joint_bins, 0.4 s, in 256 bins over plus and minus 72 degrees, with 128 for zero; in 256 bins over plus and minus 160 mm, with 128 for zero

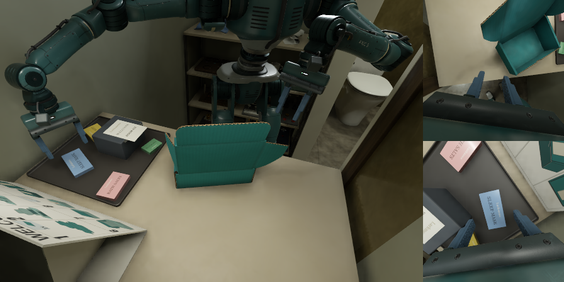R joints 82 79 -107 47 114 -69 -72, 371 -691 79, 10 8 -99, 58 -82 -1, 85. L joints 74 13 -71 99 67 -88 35, 450 -65 201, 21 -29 -93, -72 -69 6, 40. Torso joints 438. Base. Camera 895 -370 529, -73 15 -67, 17 98 4

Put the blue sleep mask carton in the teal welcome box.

125 127 128 127 131 130 127 190 128 128 128 128 128 128 128 92 128 128 128 128
